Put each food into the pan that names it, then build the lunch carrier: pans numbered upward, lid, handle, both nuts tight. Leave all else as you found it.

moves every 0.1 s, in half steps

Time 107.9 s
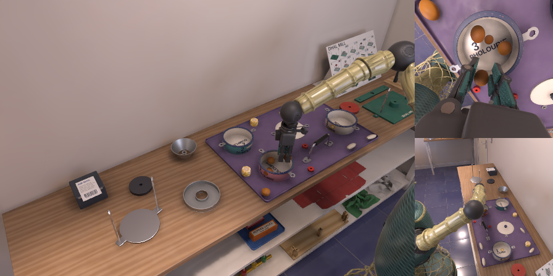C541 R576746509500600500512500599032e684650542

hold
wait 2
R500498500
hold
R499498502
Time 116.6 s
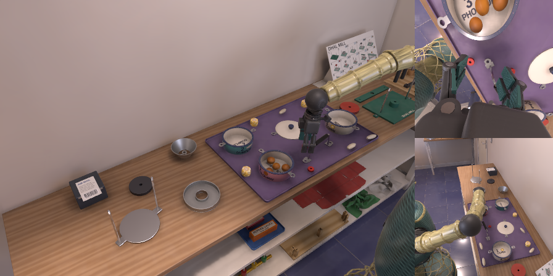C541 R604739520499600500514500599074e716650550

R614502551499544497500e623508505
R614502551501544498500e625516502
R611500552501542498500e623522499
R611500552501542498500e625530495
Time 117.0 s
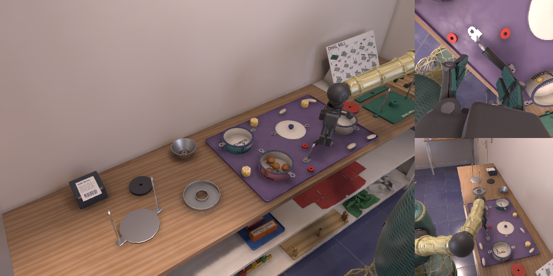C541 R629739531499600500545501589074e744654551

R612502550501544498500e623540493
R614504551501544496500e624550491
R610508549501542496500e618560491
R597524545501538498500e602568494
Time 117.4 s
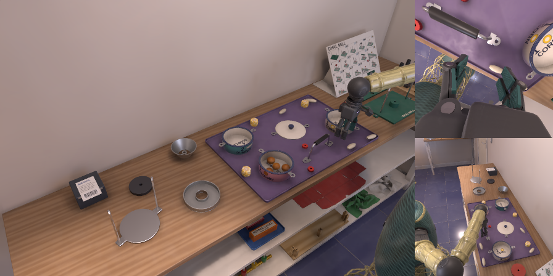C541 R653740542499600500571501570074e772665549

R577540534501530498500e578570500
R546544520501518496500e543560511
R516538508e513546517
R501522503e500526513
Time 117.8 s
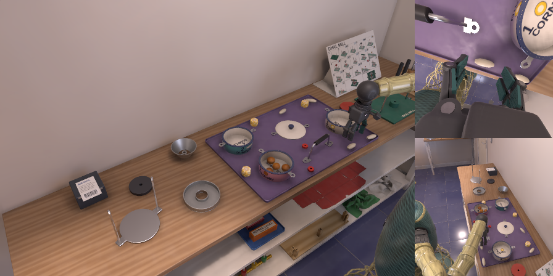C541 R664749547499600500581501559074e783679551

hold
hold
hold
hold
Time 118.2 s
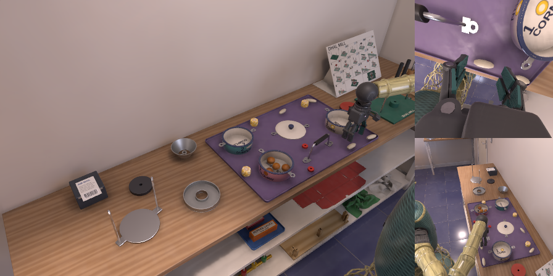C541 R664750547500600500581500559074e783680551

R500516500e502522511
R502534501e506542519
R503554503e502540518
R502562501e500528513
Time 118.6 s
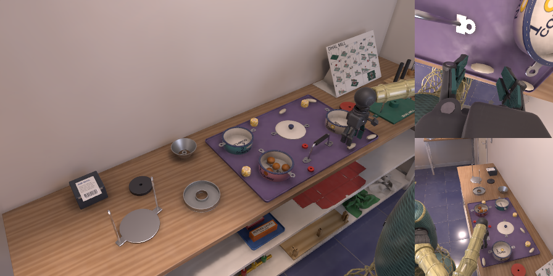C541 R665759547500600500581500559074e783687554

R501554498
R501536498
R500518500
hold
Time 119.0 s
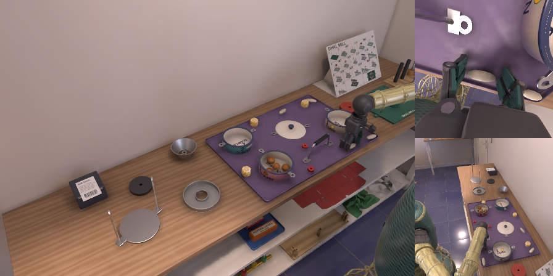C541 R665766547500600500581500559074e783689556

hold
R499498497500500500482
hold
hold
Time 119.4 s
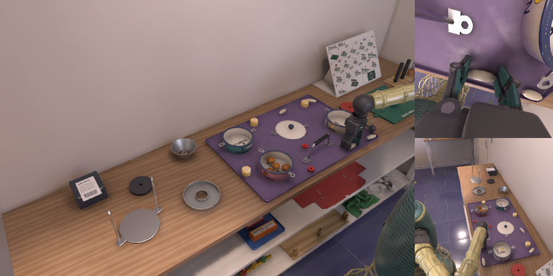C541 R665766547500600500581500559059e783689556

hold
hold
hold
R500482500
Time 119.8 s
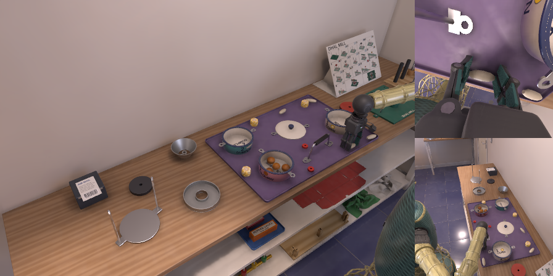C541 R665765547500600500581500559056e783689555

R500460500
R498432499
R492412499500502500500e500474489
R475400500500506500500
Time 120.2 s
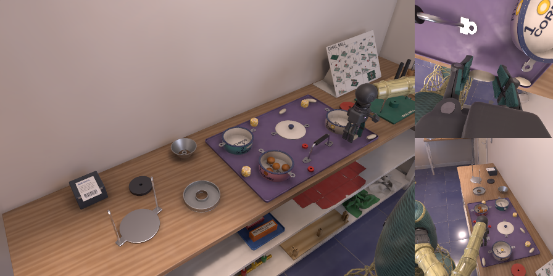C541 R664749547500600500581500558056e784685553

R451406500500512500500
R417434500500520500500
R392470500501526498500e386412504
R380496502501528498500e372426508
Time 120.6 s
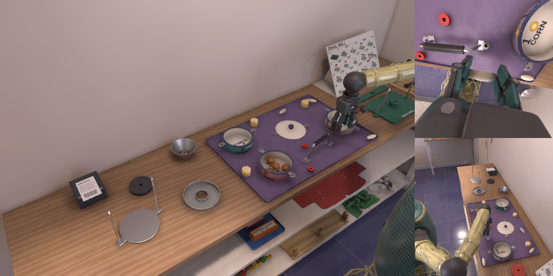C541 R645737547501600500590499545056e767667552

R378510504500528500500e371440505
R379514502499528502500e372450502
R379514502501528503500e373460500
R379514502501528503500e374468496
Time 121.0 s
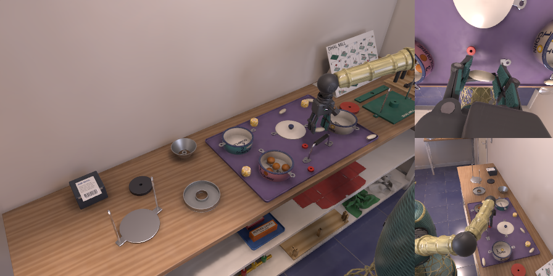C541 R618739548501600500597499525056e738655553

R379514502501528503500e376478492
R380514502501530503500e377486488
R380514502501528503500e378492486
R379512502501528503500e379498483
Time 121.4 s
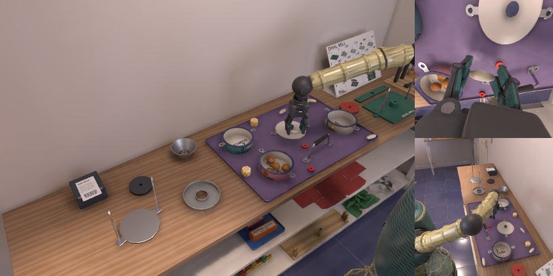C541 R592742549501600500600499503056e710651550

R379514502501528503500e380504481
R380514502501530503500e383510478
R380514502501530503500e384516474
R380514502502528501500e383524471
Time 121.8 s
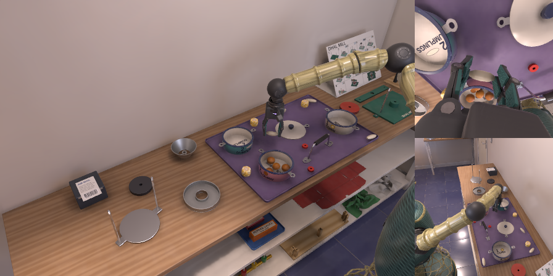C541 R566744549501600500598499481056e683653545

R378514504502528501500e384530468
R378514504501528503500e387536464
R382514503501528503500e391542461
R393512503501526503500e399544462
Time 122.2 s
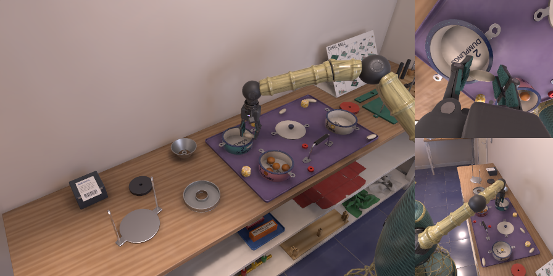C541 R540746550501600500592499461056e658661537

R406512503501524503500e411544464
R429510503501518503500e433538472
R455506501502512501500e458526481
R480504502
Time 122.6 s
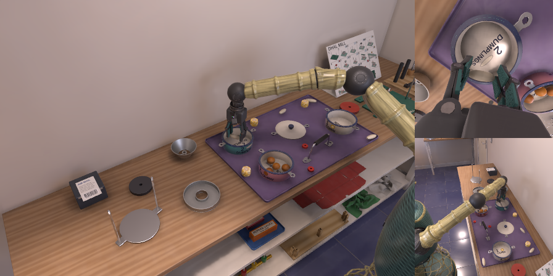C541 R526748550501600500587499451056e643669531

R495500502
hold
hold
hold
R502516501
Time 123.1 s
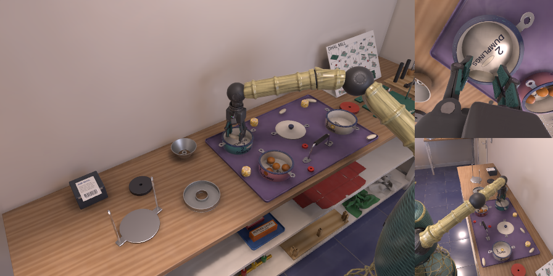C541 R526748550500600500587500451056e642669530

R502534501
R500556500
R500566500500498500500
R500556500e495526513
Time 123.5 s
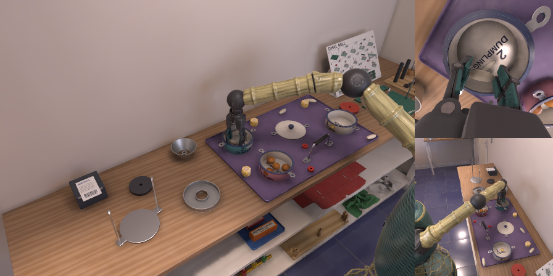C541 R526759550500600500587500451056e641673532

R502536501500500500508
R503518499
hold
hold
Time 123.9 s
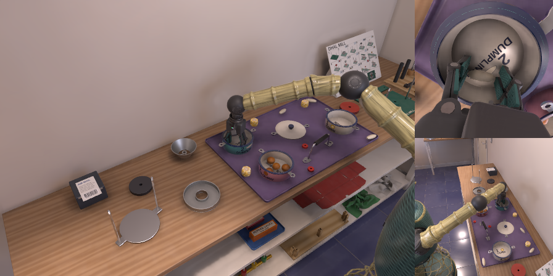C541 R526764550500600500587500451064e640676533

hold
R500500500
hold
hold
R500480500
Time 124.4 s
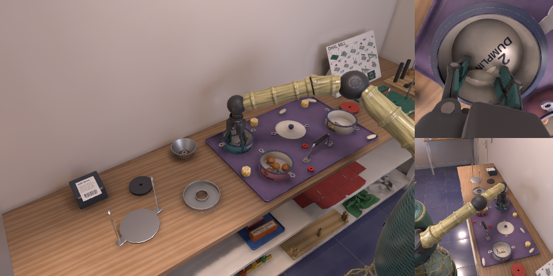C541 R526764550500600500587500451064e640676533

R500458500
R500428500
R506410506e518466491
R531418532500504500500e538466511
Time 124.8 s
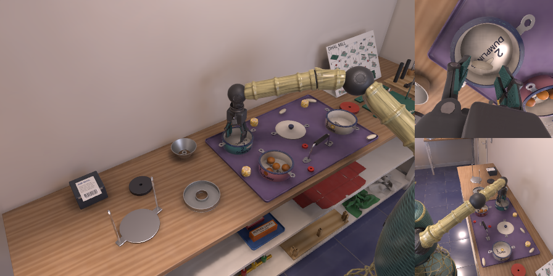C541 R527747552500600500587500451064e643670531

R562446560500506500474e560470530
R581478582500508500500e572478542
R588500588500508500500e574486548
R586508588500508500500e573492547
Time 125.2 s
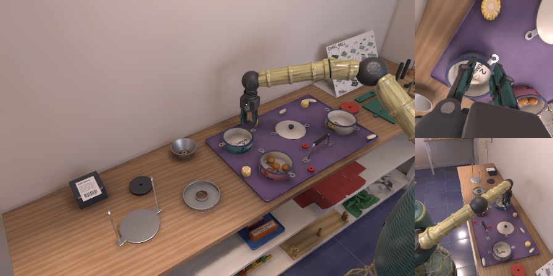C541 R545744569499600500584501446038e658664539

R586510586500510500500e569496544
R588512588501510498500e569498539
R588510588501508498500e568502537
R588508586500508500500e568504537
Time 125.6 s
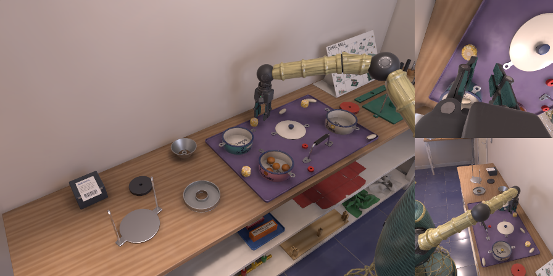C541 R562746586500600500581500441038e673664548

R588508586500510500500e565506533
R588510588501510498500e561508530
R585510585501508498500e558512529
R580508579500508500500e555512526
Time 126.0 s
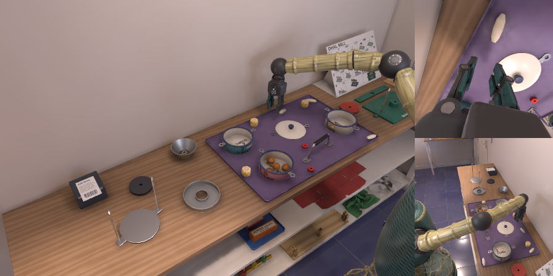C541 R583748607500600500576500435038e688666556

R571506570500506500500e546512520
R552504550501504498500e531508513
R534504531501504498500
R514502514
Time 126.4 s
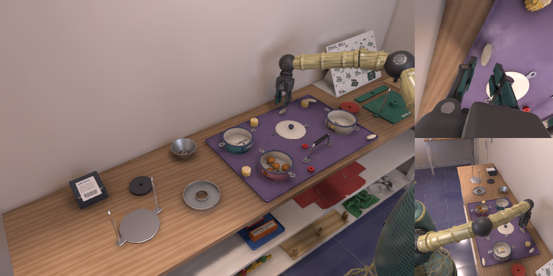C541 R594750617500600500574500432038e695668559

hold
R498498499
hold
hold
hold
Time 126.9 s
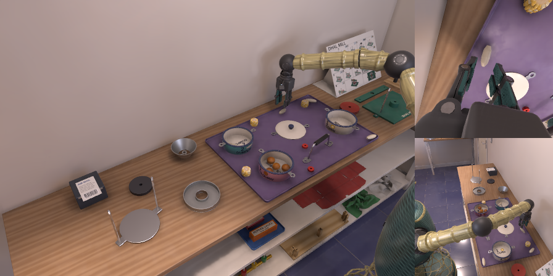C541 R594750618500600500574500432038e695668559

R501514498
R501532498500498500500
R500550500
R500560500500498500500e498526512
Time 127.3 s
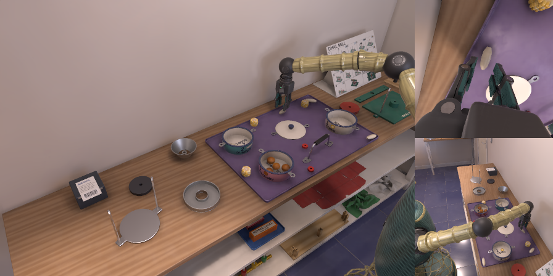C541 R594756618500600500574500433038e695670560

R501554498e500524513
R501536498
R501516498
hold
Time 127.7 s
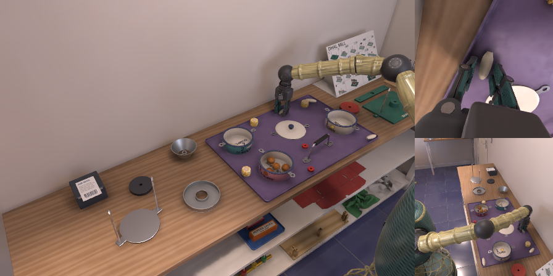C541 R594765618500600500575500434038e694673562

hold
R500498500500500500482
hold
hold
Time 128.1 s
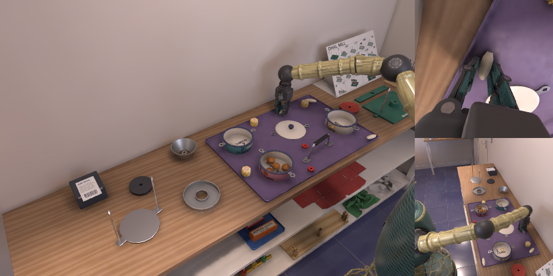C541 R594765618500600500575500433030e694673562

R499498497
hold
hold
hold
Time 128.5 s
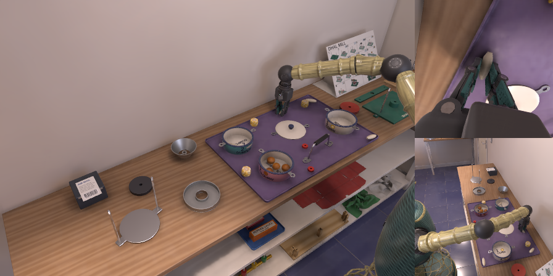C541 R594765617500600500575500434021e694673562

R497482497500496500500
R489466490500490500500
R468456472500474500500
R445460453500456500500e474494489
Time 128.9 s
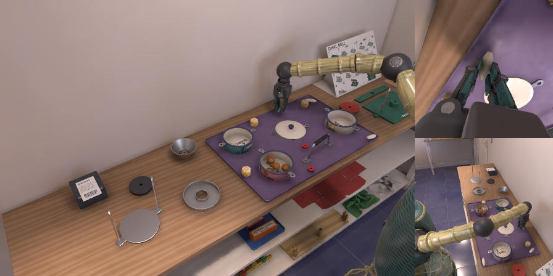C541 R589757613500600500584500445021e693671560

R428468441500442500500e464502489
R421478434500434500500e453506488
R420482432500432500500e448506486
R419482429500432500500e446508485
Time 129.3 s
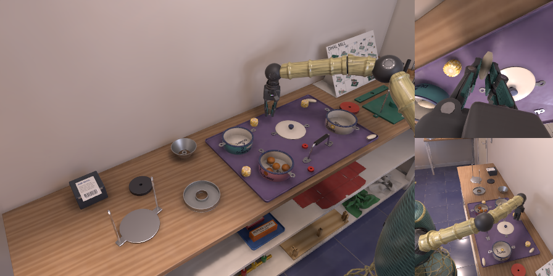C541 R572752599500600500600500492021e683672557

R418482431500432500500e444510484
R418484433500432500500e441512481
R418484433499432502500e440512479
R420484432497432501500e438514476
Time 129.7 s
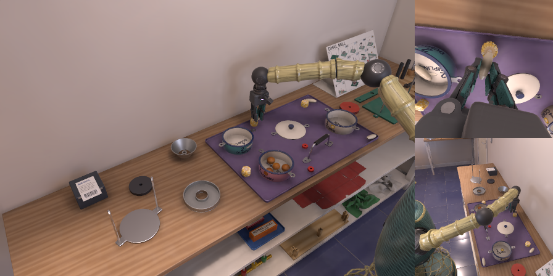C541 R556749586500600500593500537021e670674553

R420482432500430500500e435516473
R418482431500430500500e434518470
R418484431500432500500e431520467
R420484433499434502500e432518463
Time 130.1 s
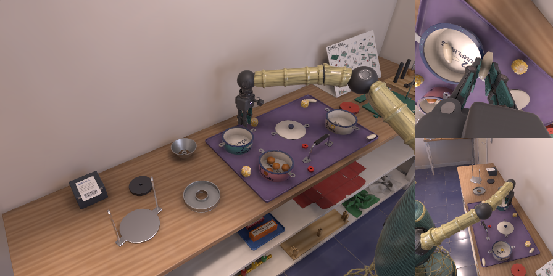C541 R536745570500600500557500582021e655678547

R426492438499438502500e436522465
R438500446500446500500e444524467
R458514464500464500500
R477520481499482502500
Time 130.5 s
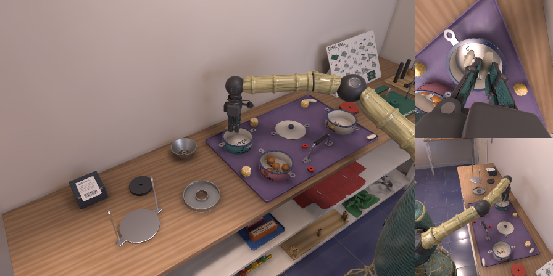C541 R524746560500600500526500597021e643683540

R492514493499492502500
hold
hold
hold
hold
